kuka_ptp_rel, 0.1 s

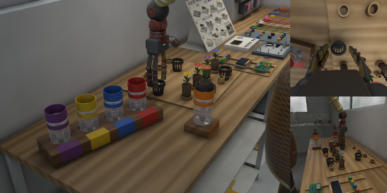R joints -20 33 31 81 1 34 -2, 609 213 77, 0 0 -100, 37 -93 0, 76. Torso joints 295. Base. Camera -304 927 614, 72 -51 -47, -59 -81 -3

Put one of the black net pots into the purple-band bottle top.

; hold
